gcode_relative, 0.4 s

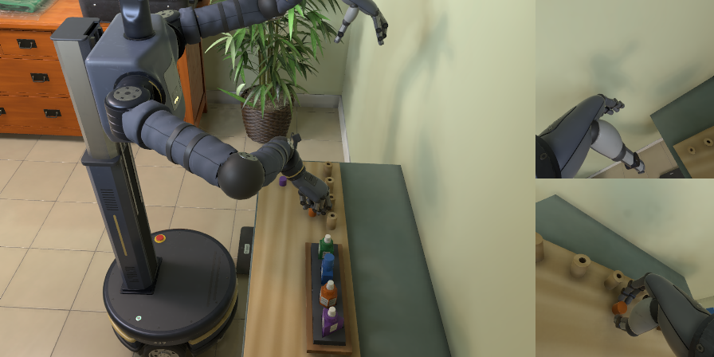R 521 -170 47, -1 0 -100, 96 -29 -1, 26, tips 15 26 124, 24 66 126, 6 67 126, -10 41 66, -21 39 59. L 625 76 450, 0 0 -100, -100 0 0, 96, tips 15 12 123, 21 -106 124, 4 -106 125, -13 -107 122, -28 -104 102. Base. Camera 399 -1105 985, -1 75 -66, 100 3 2

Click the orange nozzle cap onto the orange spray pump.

T1 G91 G1 X0.0 Y0.0 Z-4.4 A0.0 B0.0 C0.0 S4.5
T1 M100 (thumb) 0.1 7.7 -1.9
T1 M100 (index) -1.0 -5.1 -1.5
T1 M100 (middle) 0.0 -4.6 -1.4
T1 M100 (ring) 0.0 0.0 -1.1
